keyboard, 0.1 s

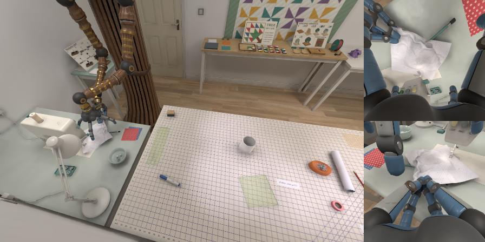R -758 964 844, 26 40 -88, -76 65 7, 0, tips 0 -9 183, 12 -2 184, -2 8 183, -14 1 182. L -708 892 737, -5 100 -1, 99 5 14, 195, tips 0 137 159, 138 0 162, 0 -139 162, -138 0 162. Base. Camera 1811, -3 76 65, 100 4 0

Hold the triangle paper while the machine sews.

-
